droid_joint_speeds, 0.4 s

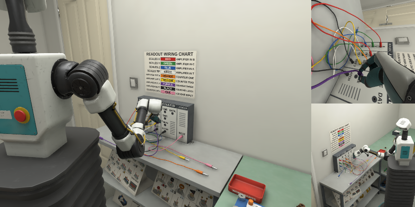R joints 18 14 95 23 -59 -66, 597 -320 150, 54 -42 -73, 62 79 0, 1, tips 13 36 124, 20 57 127, 6 45 63, -10 43 56, -22 41 51. Torso joints 421. Base. Camera -527 -467 595, 95 14 -28, 14 -99 -2

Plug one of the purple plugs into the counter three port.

[0.19, 0.04, -0.54, 0.45, 0.22, -0.57, 1.00, 0.005, 0.002, -0.001, 0.000, 0.000, 0.000, 0.000, 0.000, 0.000, 0.000, 0.000, 0.000, 0.000, 0.000, 0.000, 0.000, 0.000, 0.000, 0.000]
